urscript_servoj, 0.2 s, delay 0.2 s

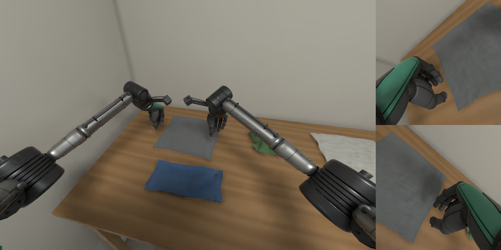R joints 64 9 -57 69 28 -83 52, 614 -11 967, -9 1 -100, 99 -10 -9, 21, tips 15 29 124, 21 65 126, 4 65 125, -13 65 121, -28 67 109. L joints 57 36 -45 77 45 -73 21, 625 231 964, -9 1 -100, -99 9 10, 21, tips 15 -29 124, 21 -65 126, 4 -65 125, -13 -65 121, -27 -67 109. Torso joints 323. Base. Head 9 35. Camera 111 14 1392, 77 12 -62, 15 -99 -1
servoj([1.1230, 0.1515, -1.0022, 1.1975, 0.4809, -1.4434, 0.9079]) # right
rq_move(199) # right
set_thumb([0.015, 0.029, 0.124]) # right
set_index([0.021, 0.065, 0.126]) # right
set_middle([0.004, 0.065, 0.125]) # right
set_ring([-0.013, 0.065, 0.121]) # right
set_little([-0.028, 0.067, 0.109]) # right
servoj([0.9946, 0.6245, -0.7918, 1.3473, 0.7904, -1.2675, 0.3725]) # left
rq_move(200) # left
set_thumb([0.015, -0.029, 0.124]) # left
set_index([0.021, -0.065, 0.126]) # left
set_middle([0.004, -0.065, 0.125]) # left
set_ring([-0.013, -0.065, 0.121]) # left
set_little([-0.027, -0.067, 0.109]) # left
set_torso([0.323])
set_base([0.000, 0.000, 0.0000])
set_head([0.1500, 0.6183])

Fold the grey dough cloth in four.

servoj([1.0841, 0.1232, -0.9255, 1.2039, 0.4100, -1.4670, 0.8673]) # right
rq_move(197) # right
set_thumb([0.015, 0.028, 0.125]) # right
set_middle([0.004, 0.066, 0.126]) # right
set_ring([-0.013, 0.065, 0.122]) # right
servoj([0.9659, 0.6003, -0.7283, 1.3541, 0.7514, -1.2924, 0.3489]) # left
rq_move(199) # left
set_torso([0.313])
set_base([0.000, 0.000, 0.0001])
set_head([0.1496, 0.6194])
